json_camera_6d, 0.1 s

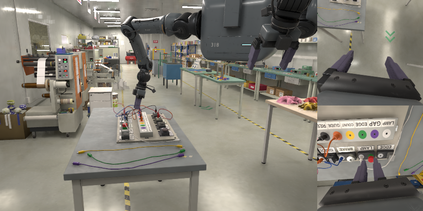R -147 10 1598, -24 96 16, 29 23 -93, 21. L 341 -130 751, -2 72 70, 100 0 3, 94. Base. Camera 1408, 1 -97 -24
{"right": {"position": [-0.147, 0.010, 1.598], "rotation": [0.925, 0.175, 0.336, 0.294, 0.227, -0.928], "gripper": 0.021}, "left": {"position": [0.341, -0.130, 0.751], "rotation": [-0.027, -0.695, 0.718, 0.999, -0.005, 0.033], "gripper": 0.094}, "base": [0.000, 0.000, 0.000]}

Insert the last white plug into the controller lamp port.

{"right": {"position": [-0.118, 0.018, 1.571], "rotation": [0.953, 0.009, 0.302, 0.292, 0.221, -0.931], "gripper": 0.021}, "left": {"position": [0.342, -0.130, 0.751], "rotation": [-0.027, -0.696, 0.718, 0.999, -0.005, 0.033], "gripper": 0.094}, "base": [0.000, 0.000, 0.000]}
